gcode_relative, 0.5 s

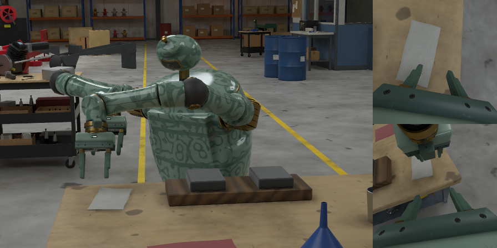R 525 -8 973, 56 41 -71, 60 -80 1, 70. L 663 89 941, 33 26 -91, 60 -80 -1, 60. Camera 1820 1398 1402, -76 -63 -18, -64 77 -2

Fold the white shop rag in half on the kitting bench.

T1 G91 G1 X-6.6 Y-4.7 Z35.5 A0.2 B0.5 C-0.1 S84.8
T2 G91 G1 X-2.5 Y-2.0 Z62.5 A0.0 B0.2 C-0.1 S85.1
